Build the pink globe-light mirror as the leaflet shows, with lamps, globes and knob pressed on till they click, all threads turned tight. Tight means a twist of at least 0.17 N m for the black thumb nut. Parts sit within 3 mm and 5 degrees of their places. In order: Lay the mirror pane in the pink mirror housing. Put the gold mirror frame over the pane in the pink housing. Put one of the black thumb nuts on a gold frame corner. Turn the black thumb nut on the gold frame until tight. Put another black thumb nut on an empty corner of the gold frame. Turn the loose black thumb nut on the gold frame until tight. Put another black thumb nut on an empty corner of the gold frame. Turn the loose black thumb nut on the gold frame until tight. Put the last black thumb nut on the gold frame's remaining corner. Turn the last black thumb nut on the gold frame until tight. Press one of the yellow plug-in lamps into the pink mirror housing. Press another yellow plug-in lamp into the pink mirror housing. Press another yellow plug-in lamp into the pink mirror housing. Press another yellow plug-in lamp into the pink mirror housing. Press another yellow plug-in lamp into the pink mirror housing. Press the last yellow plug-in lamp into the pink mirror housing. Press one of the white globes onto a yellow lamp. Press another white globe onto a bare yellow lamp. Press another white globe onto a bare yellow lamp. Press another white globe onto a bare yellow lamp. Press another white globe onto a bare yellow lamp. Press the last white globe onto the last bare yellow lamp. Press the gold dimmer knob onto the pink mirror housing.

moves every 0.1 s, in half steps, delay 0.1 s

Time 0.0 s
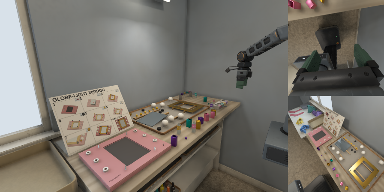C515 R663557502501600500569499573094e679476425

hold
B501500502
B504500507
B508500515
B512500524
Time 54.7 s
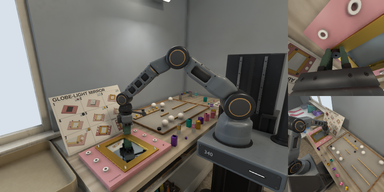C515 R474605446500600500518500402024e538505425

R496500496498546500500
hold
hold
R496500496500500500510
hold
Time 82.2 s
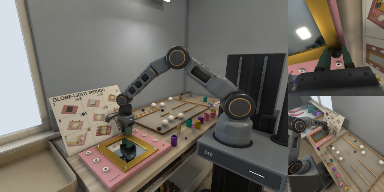C515 R474606446500600501424499565034e538505425

R500500500500390502500
R500500500500390500500
R500500500500390500500
R500500500500390500500
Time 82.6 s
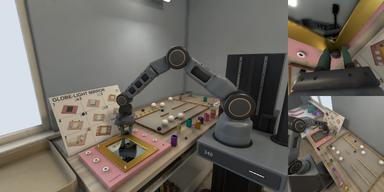C515 R474606446499600500400499501034e538505425

R500500500500390502500
R500500500500390502500
R500500500500396500500
R500500500500434500500
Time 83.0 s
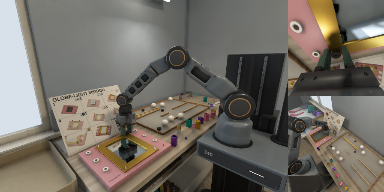C515 R474606446499600500436499423034e538505425

R500500500500474500500
hold
hold
R500500500500500500483
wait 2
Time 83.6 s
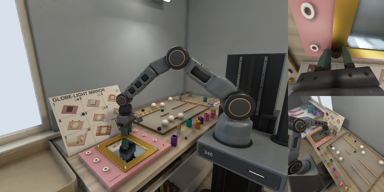C515 R474606446500600500453499412034e538505425

hold
hold
hold
R500498500500508500500
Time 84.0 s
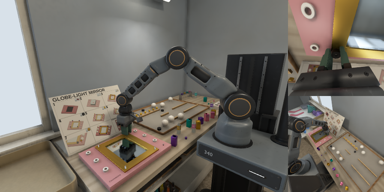C515 R474606446500600500453499412024e538505425

R500500500500546500500
R500500500500586500500
R500500500500608500500
R500500500500612500500
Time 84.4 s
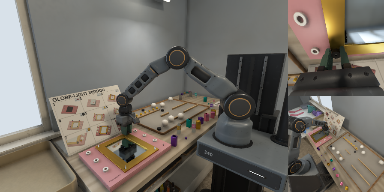C515 R474606446499600500422499438024e538505425

R500500500500612500500
R500500500500612498500
R500500500500612498500
R502500500500612498500
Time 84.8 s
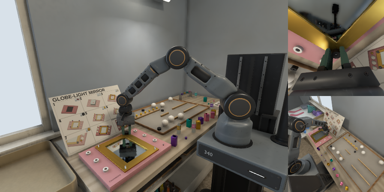C515 R473606446499600500401499514024e538505425

R502500500500612498500
R502500500500612498500
R502500500500612498500
R502500500498614498500
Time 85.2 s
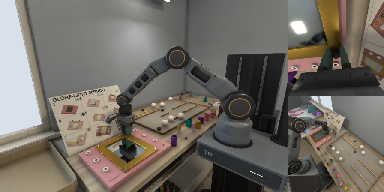C515 R473606446499600501441499581024e538505425

R502500500498614498500
R502500500498612498500
R502500500498612498500
R502500500498612498500
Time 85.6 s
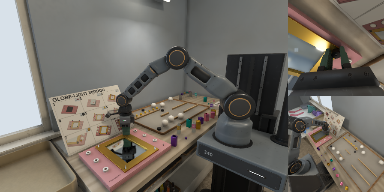C515 R473606446500600501517499599024e538505425

R502500498500614498504
R502500498500614500500
R500500500500616500500
R500500500500616500500
